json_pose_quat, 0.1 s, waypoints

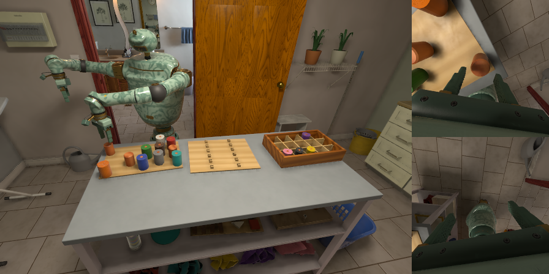R 371 -451 1032, -1 0 -100, -65 -76 1, 110. L 550 1 930, 0 0 -100, -24 -97 0, 58. Base. Camera 1187 780 1492, -80 -27 -53, -34 94 2
{"right": {"position": [0.371, -0.451, 1.032], "rotation": [0.003, 0.939, -0.345, -0.006], "gripper": 0.110}, "left": {"position": [0.550, 0.001, 0.930], "rotation": [0.001, -0.993, 0.120, -0.002], "gripper": 0.058}, "base": [0.000, 0.000, 0.000]}

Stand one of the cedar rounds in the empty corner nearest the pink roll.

{"right": {"rotation": [0.000, 0.936, -0.352, -0.007]}, "left": {"position": [0.550, 0.001, 0.910]}, "base": [0.000, 0.000, -0.001]}
